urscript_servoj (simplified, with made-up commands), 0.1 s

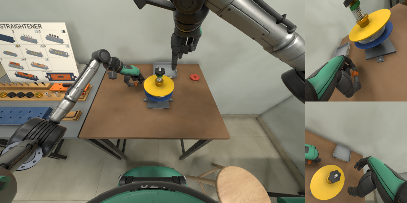R joints 91 33 -64 115 54 -115 84, 486 -83 1055, -1 0 -100, 95 -32 -1, 62, tips 15 8 124, 24 85 126, 6 86 126, -10 40 66, -22 39 60. L joints 48 26 -31 86 66 -77 -38, 567 93 850, 2 -6 -100, -39 92 -7, 4, tips 17 -33 106, 19 -59 108, 6 -45 63, -10 -43 56, -22 -42 50. Torso joints 227. Base. Head 0 45. Camera 143 0 1268, 60 0 -80, 0 -100 0
right: servoj([1.5829, 0.5745, -1.1084, 2.0122, 0.9403, -1.9986, 1.4577])
right: rq_move(90)
right: set_thumb([0.015, 0.008, 0.124])
right: set_index([0.024, 0.085, 0.126])
right: set_middle([0.006, 0.086, 0.126])
right: set_ring([-0.010, 0.040, 0.066])
right: set_little([-0.022, 0.039, 0.060])
left: servoj([0.8402, 0.4457, -0.5385, 1.4948, 1.1539, -1.3461, -0.6697])
left: rq_move(245)
left: set_thumb([0.017, -0.033, 0.106])
left: set_index([0.019, -0.059, 0.108])
left: set_middle([0.006, -0.045, 0.063])
left: set_ring([-0.010, -0.043, 0.056])
left: set_little([-0.022, -0.042, 0.050])
set_torso([0.227])
set_base([0.000, 0.000, 0.0000])
set_head([0.0016, 0.7856])

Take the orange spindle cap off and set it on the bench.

right: servoj([1.8166, 0.4751, -1.3634, 1.8916, 1.1059, -2.0242, 1.8322])
right: set_middle([0.006, 0.086, 0.125])
right: set_little([-0.021, 0.039, 0.060])
left: servoj([0.8061, 0.4401, -0.5479, 1.4629, 1.1430, -1.2981, -0.7109])
left: rq_move(255)
left: set_thumb([0.017, -0.039, 0.104])
left: set_index([0.021, -0.048, 0.102])
left: set_ring([-0.010, -0.044, 0.055])
set_base([0.000, 0.000, 0.0002])
set_head([0.0014, 0.7845])
